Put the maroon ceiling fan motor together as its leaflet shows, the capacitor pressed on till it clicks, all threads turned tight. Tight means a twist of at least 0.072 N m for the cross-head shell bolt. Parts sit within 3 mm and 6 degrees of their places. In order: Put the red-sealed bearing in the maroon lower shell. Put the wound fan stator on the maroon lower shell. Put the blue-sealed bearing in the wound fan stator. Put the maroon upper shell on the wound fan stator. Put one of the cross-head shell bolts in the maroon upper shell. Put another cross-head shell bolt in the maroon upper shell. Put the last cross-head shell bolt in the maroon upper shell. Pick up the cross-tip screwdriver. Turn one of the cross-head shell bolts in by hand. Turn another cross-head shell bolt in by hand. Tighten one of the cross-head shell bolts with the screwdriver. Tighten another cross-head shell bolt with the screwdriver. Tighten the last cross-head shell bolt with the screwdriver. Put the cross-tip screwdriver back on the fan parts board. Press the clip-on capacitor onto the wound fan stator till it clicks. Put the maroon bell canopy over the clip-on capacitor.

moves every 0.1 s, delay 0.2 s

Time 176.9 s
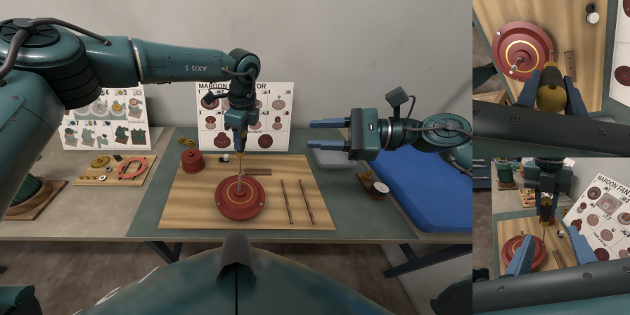C545 R546560329412528539530469590050e631557244 L504582342499600499558501581033e440516305 E500545

L499506500500555500500
L499505501500555500500
L499505501500554500500
L500505501500554500500
L500505500500554500500
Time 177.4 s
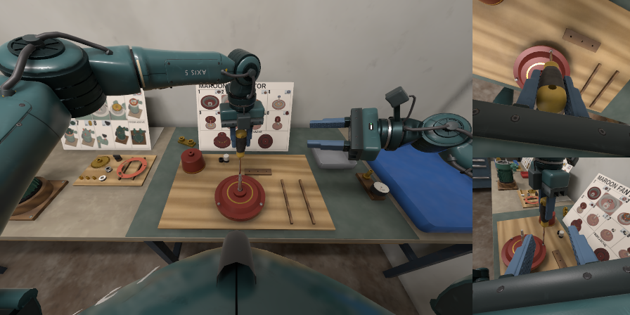C545 R546560329412528539530469590050e631557244 L504582342499600499600501493033e439520306 E500545

L500505500500554500500
L499505500500554500500
L499505500500554500500e499504501
L499504500500555500500e499503501
L500504501500555500500e500505501
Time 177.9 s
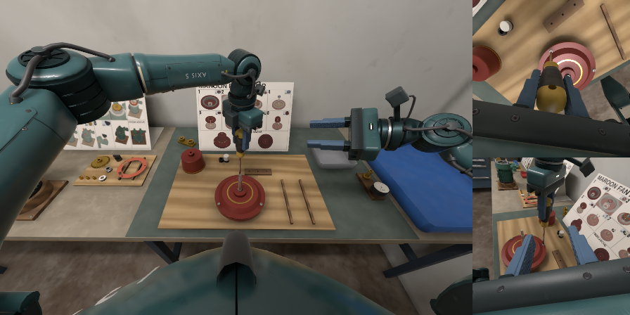C545 R546560329412528539530469590050e631557244 L504582342499600499548500412033e438522306 E500545

L500504501500554500500e500505501
L500504500500554500500
L499504500500555500500
L499504501500554500500
L500504501500554500500
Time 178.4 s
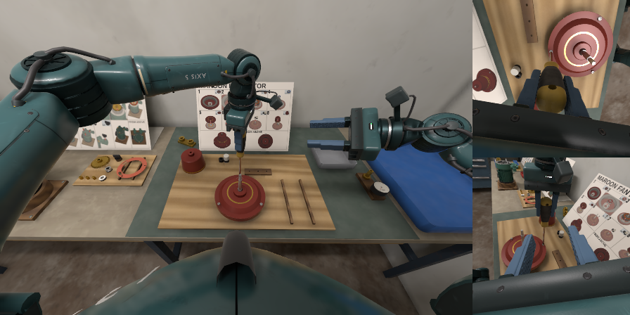C545 R546560329412528539530469590050e631557244 L504582342499600499451499413033e438524306 E500545

L500504501500554500500
L500504500500554500500
L500504500500554500500
L500503501500550500500
L500498501500524500500
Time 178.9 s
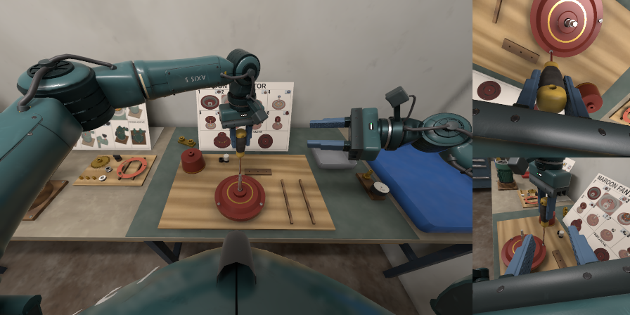C545 R546560329412528539530469590050e631557244 L504582342499600499400499495033e438527307 E500545

L500494500500494500500
L500493500500469500500
L500496500500453500500
L500499500500446500500e500494499
L500500500500445500500
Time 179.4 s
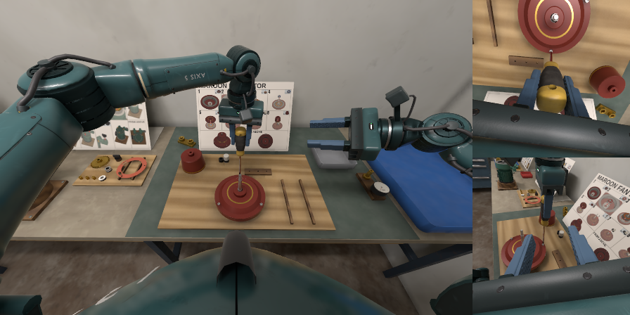C545 R546560329412528539530469590050e631557244 L503580342499600499400499496033e438526306 E500545

L500500499500445500500
L500500500500445500500
L500500500500445500500
L500500500500445500500
L501499500500446500500
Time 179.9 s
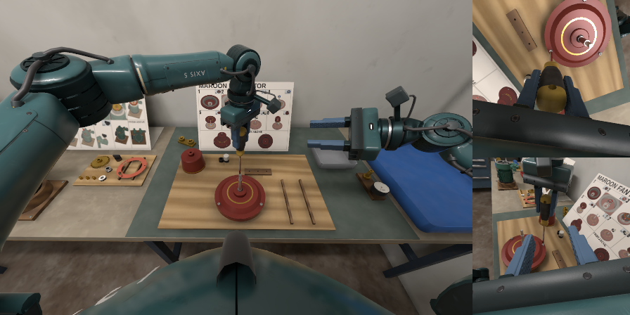C545 R546560329412528539530469590050e631557244 L503580342499600499452499412033e438523306 E500545

L501499500500445500500e502492499
L500500500500445501500
L500500500500445500500
L500500500501445500500
L499499500500445500500
